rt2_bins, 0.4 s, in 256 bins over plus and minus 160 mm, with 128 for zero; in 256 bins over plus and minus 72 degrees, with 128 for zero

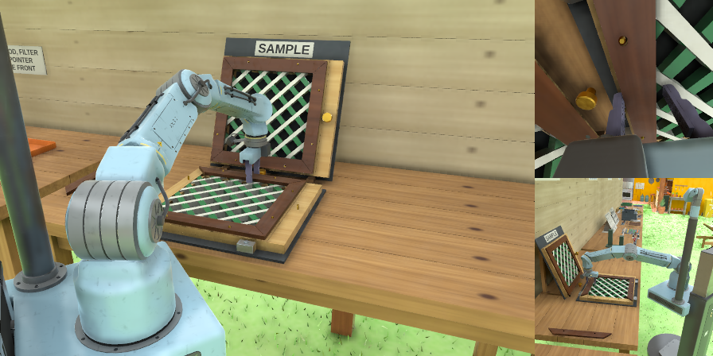R 551 490 47, 0 0 -100, -76 -65 -1, 49. Base. Camera -24 -606 524, 45 81 -37, 87 -49 0

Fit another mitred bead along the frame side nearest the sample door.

0 130 130 130 128 128 128 81 128 128 128
